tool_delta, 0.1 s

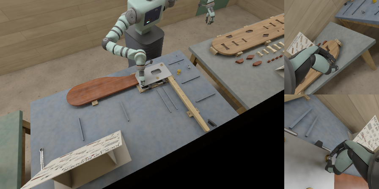R -14 798 578, 0 100 0, 2 0 -100, 5, tips 12 24 91, 15 47 93, 6 37 54. L 572 694 1165, 0 100 0, -46 1 89, 12, tips 13 -27 104, 18 -52 105, 3 -52 105. Base. Camera 845, -2 85 52, 100 3 0

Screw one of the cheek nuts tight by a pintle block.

R499499492500500495503t500497500i500503500m500500500 L500499500500500500501t500500500i500500500m500500500 B500500500
